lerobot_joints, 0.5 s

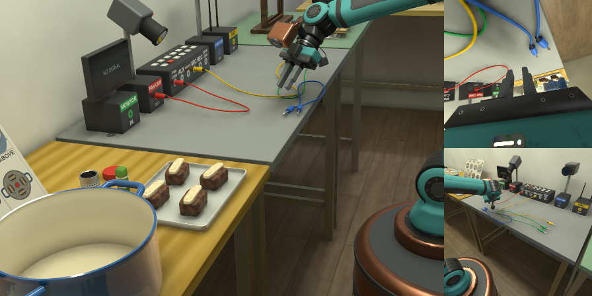R joints -15 -19 127 49 64 -92, 443 262 928, 4 71 -70, -100 4 -1, 18. Camera -570 1464 1439, 67 -62 -41, -70 -71 -6
{"j1.pos": -15.4, "j2.pos": -18.6, "j3.pos": 127.3, "j4.pos": 48.8, "j5.pos": 64.1, "j6.pos": -92.4, "grip.pos": 17}

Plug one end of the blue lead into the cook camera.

{"j1.pos": -16.4, "j2.pos": -17.2, "j3.pos": 128.0, "j4.pos": 48.1, "j5.pos": 73.2, "j6.pos": -103.3, "grip.pos": 17}
